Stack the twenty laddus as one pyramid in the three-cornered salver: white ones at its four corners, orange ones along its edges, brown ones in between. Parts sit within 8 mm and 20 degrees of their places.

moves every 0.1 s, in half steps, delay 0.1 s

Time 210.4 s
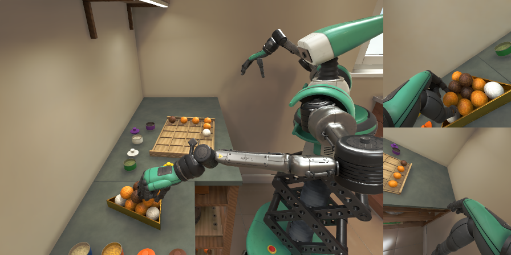C528 R584573542500600499417501555096t515488623i521606624m504606625r487607622l472604602e673559566 L466619361466594497594534508020t515479624i515431626m507456568r490459561l479460555e583565332

L501466506t500505500i500494500m500500501r500500501l500500501
L501448527t500509500i500489499m500500504r500500502l500500502
L503440553500502498500t500506500i500491500m500500505l501501502
L504452582501504496500t500502500r500500502l501501502
L504472602499506496500m499500502r500500502l500500502e459514511
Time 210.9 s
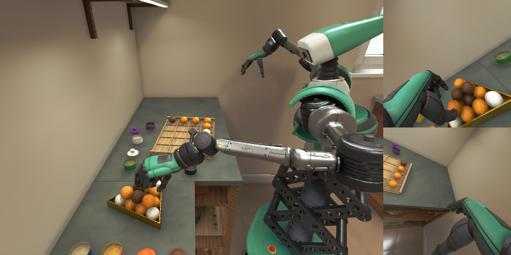C528 R584573542500600499417501555096t515488623i521606624m504606625r487607622l472604602e673559566 L466609366466594498594534508033t515487624i515421625m507456572r490459562l478461557e582564332

L503488612499506496500r500500502l500500502e449518515
L502496614501506496500m500500501r500500502e442520520
L505498612501506496500
L505500612501506496500r500501501
L504500614499508496500
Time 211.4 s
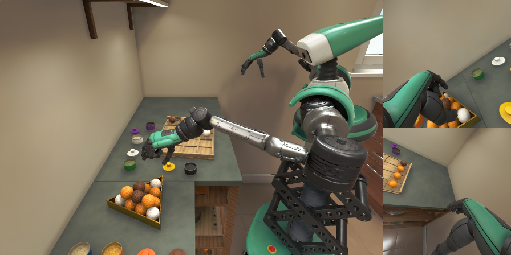C528 R583573542500600499417501555096t515488623i521606624m504606625r487607622l472604602e673559566 L467605393469595499595531503034t515486624i515419626m506456574r490459565l478461560e570568336

L502500614499508494500
L503500612501508494500
L503500612501508496500
L505500612501508496500
L504500614499508494500e433518571
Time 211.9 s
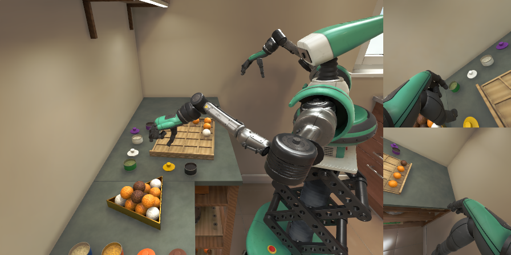C528 R583573542500600499417501555096t515488623i521606624m504606625r487607622l472604602e673559566 L468605421473596500596527496034t515486624i515419626m506456574r490460566l478461560e552573348

L505500612499508494500
L502498614501508496500
L505502612501508496500
L505500612501508496500
L505500612501508494500e459504592
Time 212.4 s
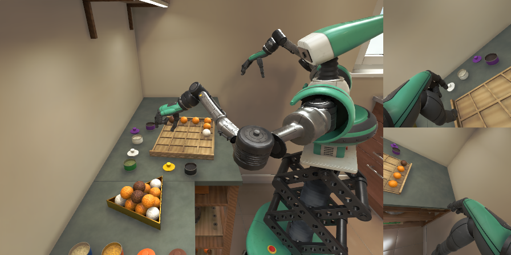C528 R584573542500600499417501555096t515488623i521606624m504606625r487607622l472604602e673559566 L469605449478597502597523490034t515486624i515419626m506456574r490460566l478461560e537578367

L503500612501508494500
L505498612501508496500
L505500612499506496500
L505500612499506496500
L504502614501508496500
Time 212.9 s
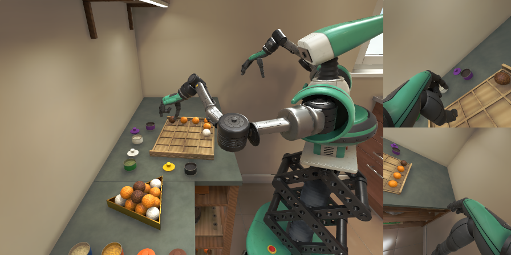C528 R584573542500600499417501555096t515488623i521606624m504606625r487607622l472604602e673559566 L470605478482598502597518483034t515486624i515419626m506456574r490460566l478461560e528579391

L505508612502508498500e499490599
L503518608500506498500e507494599
L503536596500504498500e513504590
L502552580500504498500
L502554549502504498500
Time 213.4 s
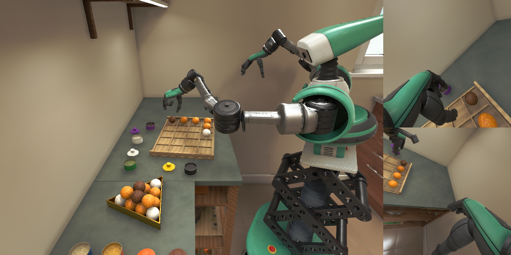C528 R584573542500600499417501555096t515488623i521606624m504606625r487607622l472604602e673559566 L471609505486599503596515478034t515486624i515419626m506456574r490460566l478461560e529578417

L500544522
L497524504
hold
L500500498500500500500
hold
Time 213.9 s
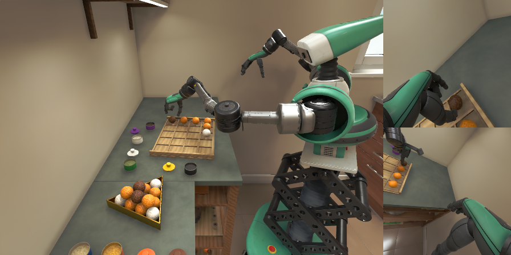C528 R584573542500600499417501555096t515488623i521606624m504606625r487607622l472604602e673559566 L471618512487599504596514476034t515486624i515419626m506456574r490460566l478461560e531582423

hold
hold
L500522500t500497500i500503500
L500544500t500495500i500505500
L500544500i500505500
L500524500t500496500i500506500
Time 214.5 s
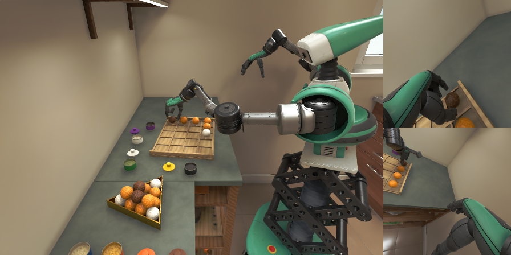C528 R584573542500600499417501555096t515488623i521606624m504606625r487607622l472604602e673559566 L472624512487599503596514476028t515483624i515423626m506456574r490460566l478461560e531584423

Lt500496500i500506500
Li500506500
Lt500496500i500506500
L500500500t500498500i500504499
Lt500496499i500504498m500500498r500499498l501500498
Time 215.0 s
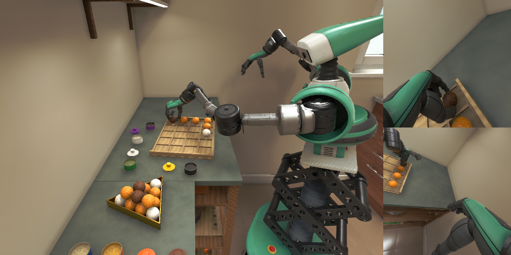C528 R584573542500600499417501555096t515488623i521606624m504606625r487607622l472604602e673559566 L472625512487599504596514476022t515480625i515429626m507456574r490460566l478461560e531585423

L500498500t500493499i500506499m500500497r500500497l501500497
L500486500m500500497r500500497
L500470498m500500497r500500497l500499498
L500444490
L500426476500498502500e490468478
